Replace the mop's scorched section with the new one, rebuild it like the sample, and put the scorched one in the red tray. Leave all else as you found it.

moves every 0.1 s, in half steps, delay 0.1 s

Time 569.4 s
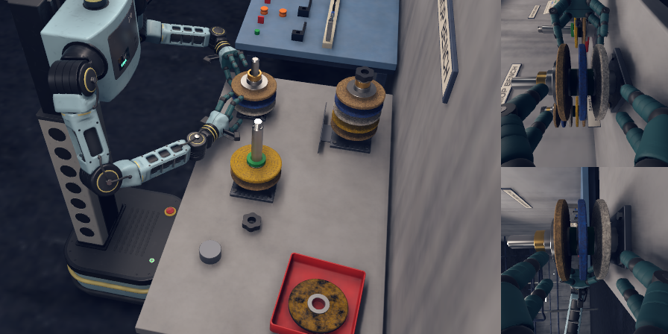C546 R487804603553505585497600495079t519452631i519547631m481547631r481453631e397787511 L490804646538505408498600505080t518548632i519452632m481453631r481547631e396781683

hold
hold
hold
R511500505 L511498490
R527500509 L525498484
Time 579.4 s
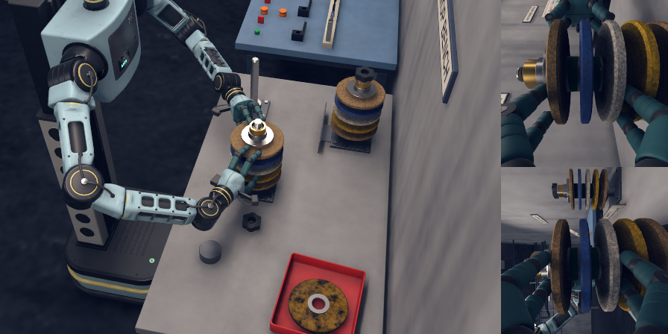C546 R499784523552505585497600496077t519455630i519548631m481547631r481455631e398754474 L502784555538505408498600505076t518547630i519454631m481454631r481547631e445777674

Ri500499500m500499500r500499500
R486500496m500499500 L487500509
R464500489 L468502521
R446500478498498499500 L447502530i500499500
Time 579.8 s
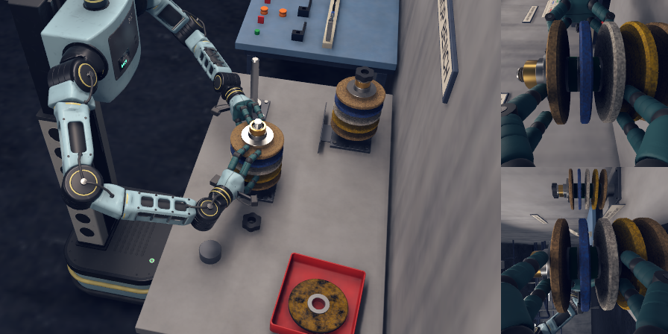C546 R498784522552505585497600496080t519452631i519548631m481548631r481453631e398754474 L501784556538506408498600505078t518548630i519453631m481453631r481548631e444777674

R440498470t500500501 L435498535
R456498462490492499500 L430498538
R485498455478486498500 L432498538
R511498449467480500500 L435500537t501500501
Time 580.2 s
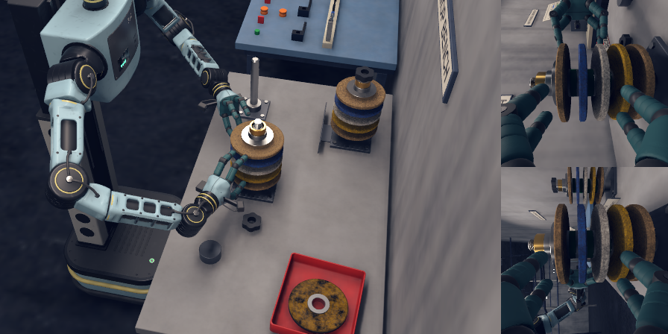C546 R489784516551508586498600492080t519452631i519548631m481548631r481453631e391750471 L490784562539506408498600506079t518548630i519453631m481453631r481548631e434780679

R525500444461478500500 L440500534
R527500445459476500500 L452498525
R528502447459476500500 L472498513
R524508455457478499500
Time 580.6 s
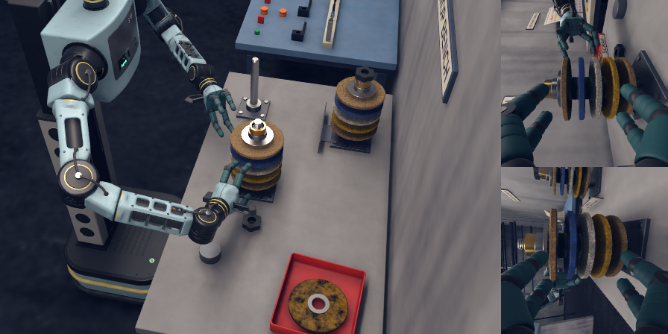C546 R493785506539528588501595470080t519452631i519548631m481548631r481453631e398748471 L480784567539506408498600505079t519548631i519453631m481453631r481548631e423780685

R524512463457478499500
R519514476457478499500
R512512485459476500500
R508512494459476500500 L497498503
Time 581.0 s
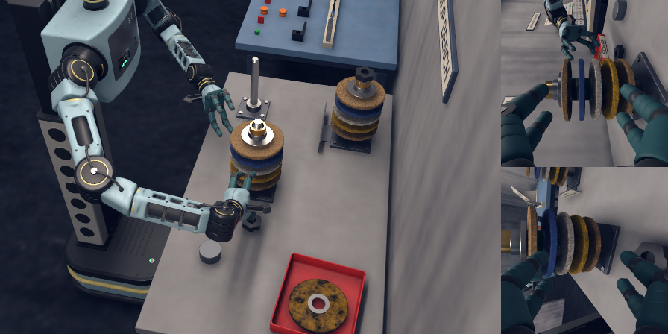C546 R496788500527549583507585447080t519452631i519548631m481548631r481453631e408746473 L480784567538506408498600505079t519548631i519453631m481453631r481548631e423780686

R505514495457476499500
R506514500457478497500
R506514500457478497500
R505516503459478500500
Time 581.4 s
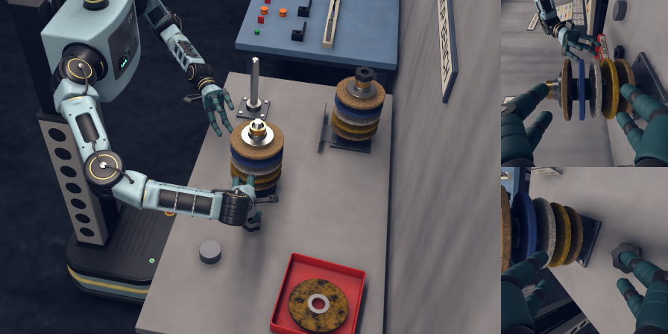C546 R498791498516569571517569429080t519452631i519548631m481548631r481453631e414743474 L480784568538506408498600505079t519548631i519453631m481453631r481548631e423779686

R503518503459476500500
R503520505459476500500
R503520505457476497500
R502520507457478497500
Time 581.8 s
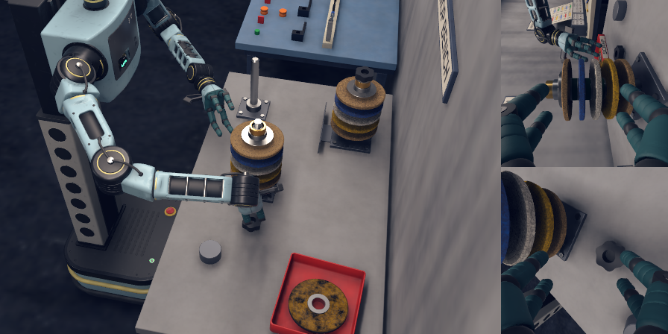C546 R498795498507584553529550418080t519452631i519548631m481548631r481453631e418741476 L480784568538506408498600505079t519548631i519453631m481453631r481548631e423779686

R502522507459478500500
R502522507459476500500
R502522507459476500500
R502522507459476498500
